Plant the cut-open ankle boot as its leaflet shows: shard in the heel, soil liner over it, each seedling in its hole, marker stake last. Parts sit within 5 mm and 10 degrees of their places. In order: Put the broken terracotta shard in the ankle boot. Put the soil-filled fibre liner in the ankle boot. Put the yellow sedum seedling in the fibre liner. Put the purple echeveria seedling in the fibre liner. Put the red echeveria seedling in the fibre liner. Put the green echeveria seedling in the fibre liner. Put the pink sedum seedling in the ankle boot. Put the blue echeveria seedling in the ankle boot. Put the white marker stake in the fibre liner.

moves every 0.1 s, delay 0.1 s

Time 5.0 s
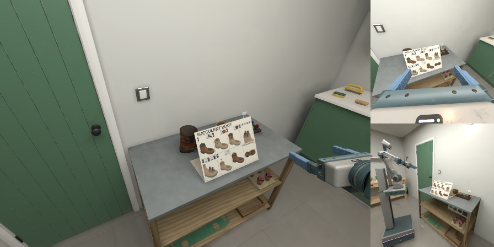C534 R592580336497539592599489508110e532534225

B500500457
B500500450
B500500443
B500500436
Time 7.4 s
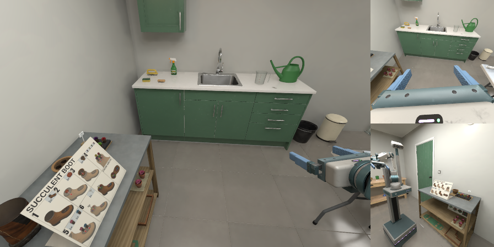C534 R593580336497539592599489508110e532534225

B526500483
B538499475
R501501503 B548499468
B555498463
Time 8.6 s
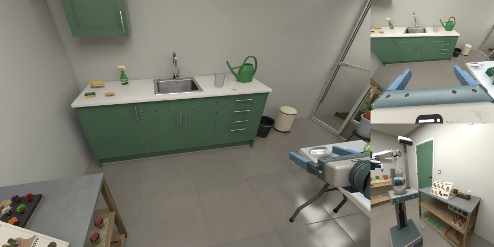C534 R593580336497540592599489508110e532533227

R500499498 B520500488
hold
B502500502
B503500508
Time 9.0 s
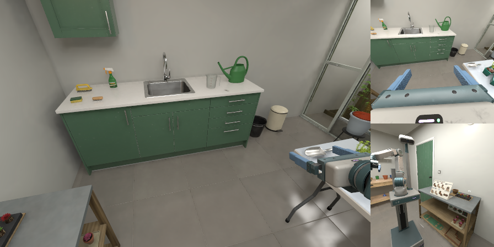C534 R593580336497540592599489508110e532534224

B506500515
B509500522
R499500500 B512500528
B515500535
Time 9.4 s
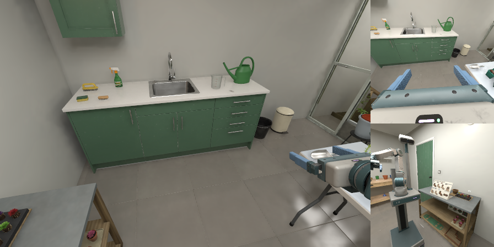C534 R593580336497539592599489508110e532534225

B517500541
B519501546
B521501551
R500500501 B524501556
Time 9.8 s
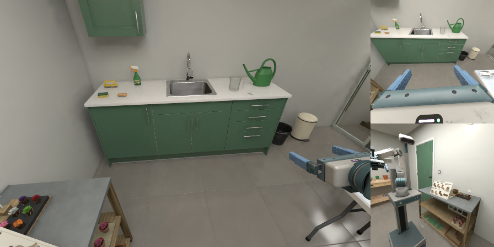C534 R592580336497539592599489508110e532534225

B526501560
R499500501 B528501566
R499500500 B529502570
B530502575
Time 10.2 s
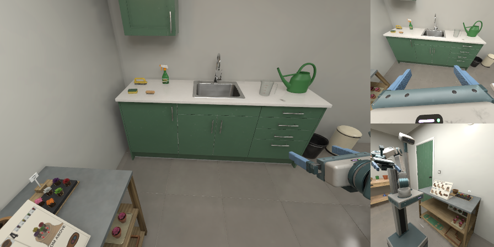C534 R592580336497540592599489508110e532534226

B532502577
B534503580
B535503583
B535503584
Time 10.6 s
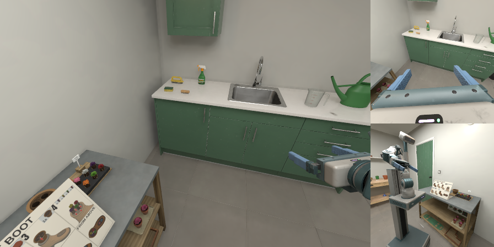C534 R592580336497539592599489508110e532534225

B535503584
B536504586
B537504586
B537504585
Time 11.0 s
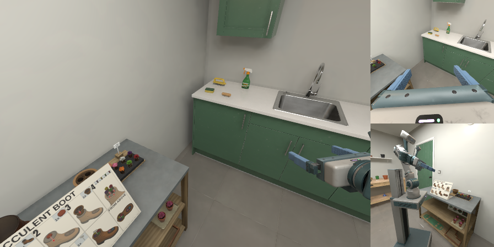C534 R592580336497539592599489508110e532534225

B536503583
B536503583
B536503582
B535503582
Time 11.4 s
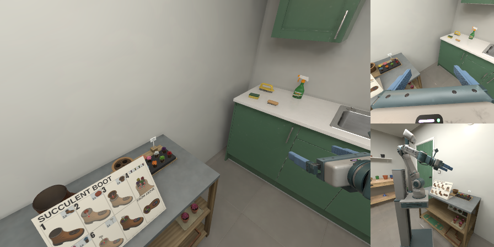C534 R592580336497539592599489508110e532534225

B534503578
B532503575
B531503572
B530503569
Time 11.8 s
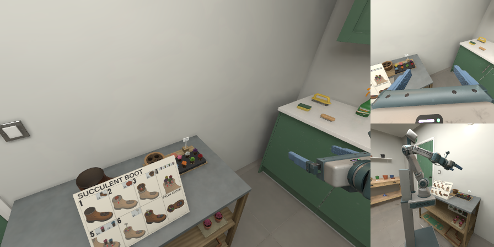C534 R592580336497540592599489508110e532534224

B528503564
B526503560
B525502555
B523502550
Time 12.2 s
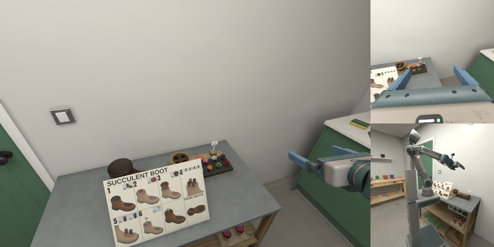C534 R592580336497540592599489508110e532534225

B520502546
B517502542
B515502536
B513502530
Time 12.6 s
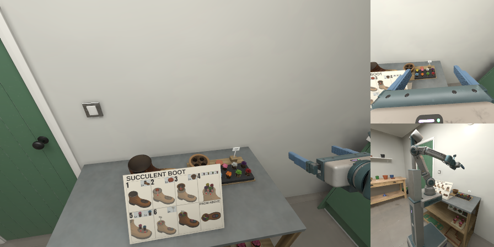C534 R592580336497540592599489508110e532534225

R501500500 B511502524
B508501518
B505501512
B502501507
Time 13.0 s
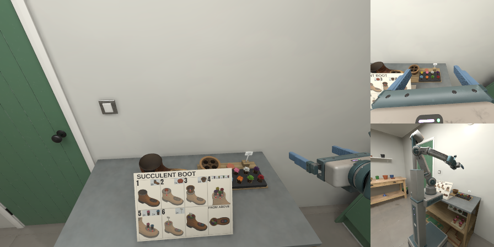C534 R592580336497540592599489508110e532534225

hold
hold
B500500500
R501500502500500499500
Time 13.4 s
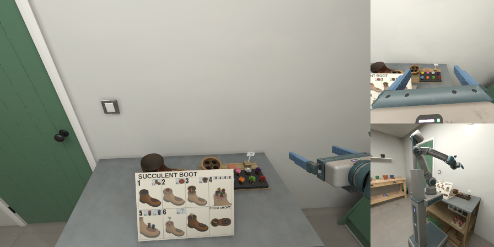C534 R592580336497539592599489508110e532534225

R503499506500501498500
R507498510499502496500e501495510
R510498515498503494500e500493517
R512498521498503492500e502492521
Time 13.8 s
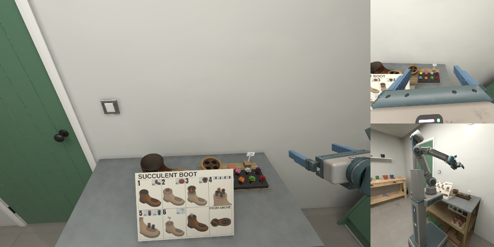C534 R594579339500540592599486506110e532533227

R514498527498504490500e504491525
R517498532497504489500e506490530
R517501536496504488500e508490534
R517504541496505487500e509491538
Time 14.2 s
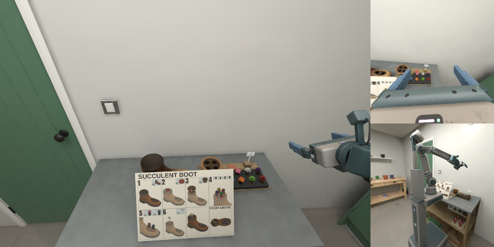C534 R599579348509542590597474502110e534529238

R517507544495505487500e511492541
R516512547494505488500e515494545
R515517549494504488500e517497547
R513524550493504489500
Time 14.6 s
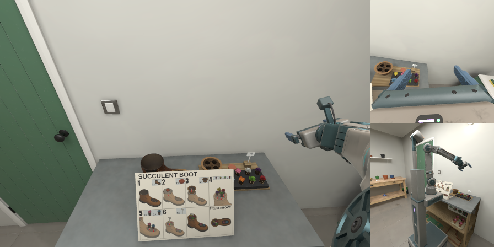C534 R607582369525547585589455499110e539525256

R510530549492505491500
R506536548491504493500
R503543545489504495500e529510548
R499548540488504497500e533513545
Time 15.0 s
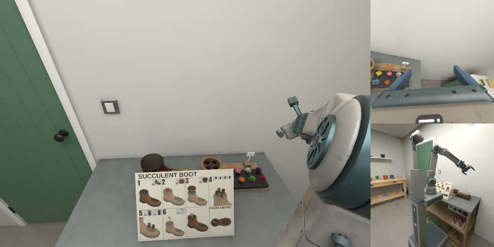C534 R612595390536552577582443500110e548526278

R496551534488504500500e534517542
R490554530487503503500e533521541
R485556523486503505500e534524537
R481555517485502507500e534525533
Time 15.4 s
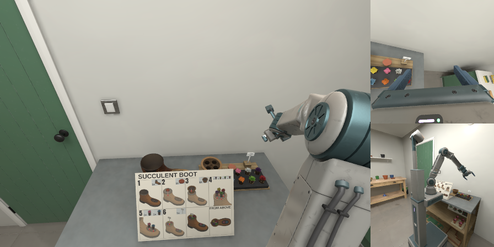C534 R610617406540565564582443506110e563533297

R478552512485501509500e533527529
R474548508486500511500e532528525
R472543504486499512500e531528521
R471536500487498513500e529527517
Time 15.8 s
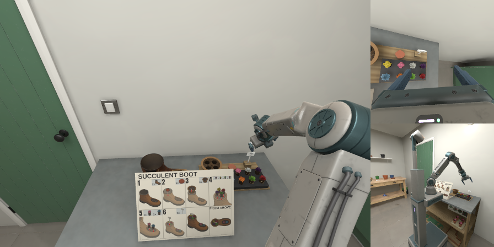C534 R600640412532582547589457516110e577545310

R471530498488498514500e526527514
R472524497489498514500e524526511
R474518497490497513500e521524509
R477513497492496511500e518521507
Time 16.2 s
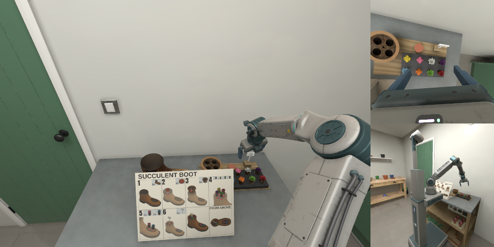C534 R588653411513594531595479525110e588556316

R481509497494497510500
R485506497495498509500
R489504498497498507500
R493502499498499504500
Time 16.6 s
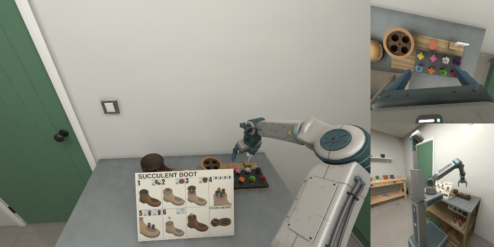C534 R580657410499597522595494530110e595564319

hold
hold
hold
R500508505499500500500
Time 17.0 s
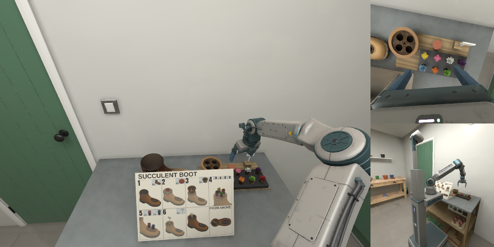C534 R578658410493598520595500531110e596565319

R500516511498500499488
R500527520496501498500
R500534525494502498460
R500539528492502498500
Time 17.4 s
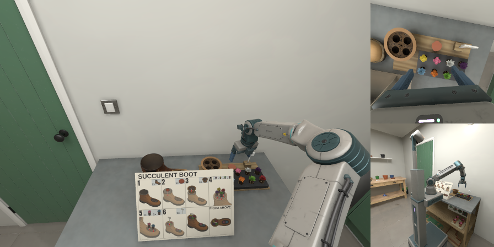C534 R578663413494598517595500531098e594572326

R501541529492502497493
R500541528493502497500
R500538525494502498500
R501531517496501498500
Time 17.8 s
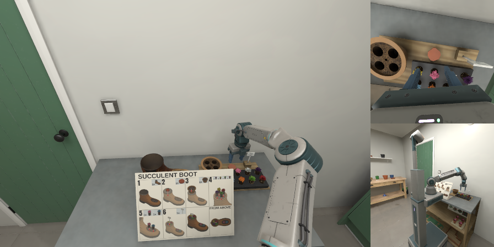C534 R578682427498600505596501528062e587592342

R500522510498500499500
R500511505
hold
hold
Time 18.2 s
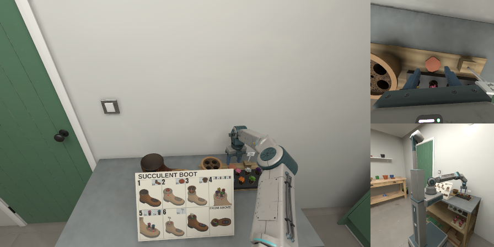C534 R578692432499600500596501527062e581605349

hold
hold
R501502500500504499500
R501504499500507499500
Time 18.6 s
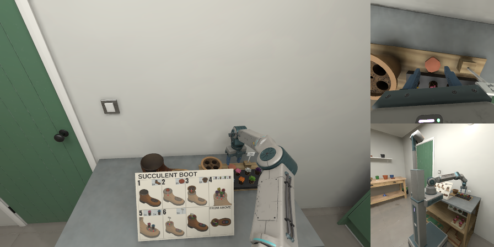C534 R578692432499600500596501527062e581605349

R501506499500509500500
R501508499500510500500
R501512500500508500500
R500516500
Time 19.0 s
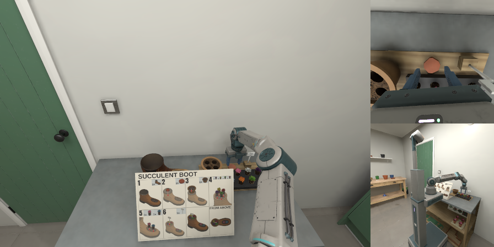C534 R579695432500600500599500514062e581606349

R500518500
R500517500
R500510500
hold
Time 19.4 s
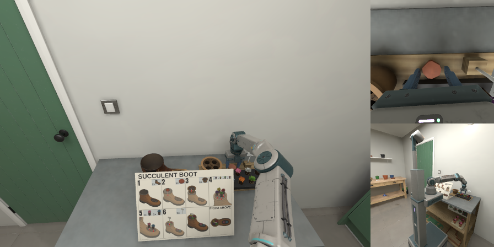C534 R579702432500600500599500511062e580611350

hold
R500500500500500500479
hold
hold
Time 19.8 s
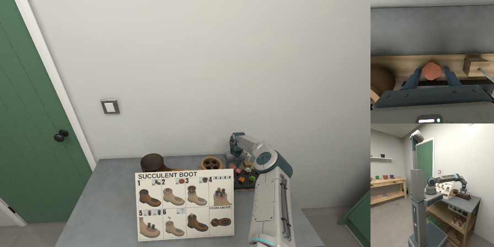C534 R579703432500600500599500511062e580611350

hold
R500498500
R500489500
R499477500
R494464499
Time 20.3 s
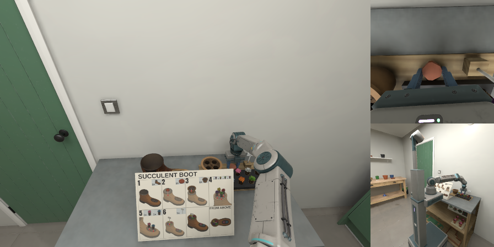C534 R579702432500600500599500511049e580610350

R488456497
R477455495
R465459493
R457466491
